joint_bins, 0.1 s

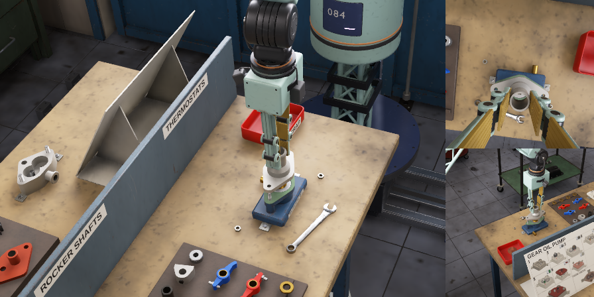R joints -8 45 90 0 45 -82, 875 113 161, 0 0 -100, -100 0 0, 36. Torso joints 164. Camera 1946 618 1296, -63 -38 -68, -44 89 -9

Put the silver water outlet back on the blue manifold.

128 129 128 128 127 128 36 128
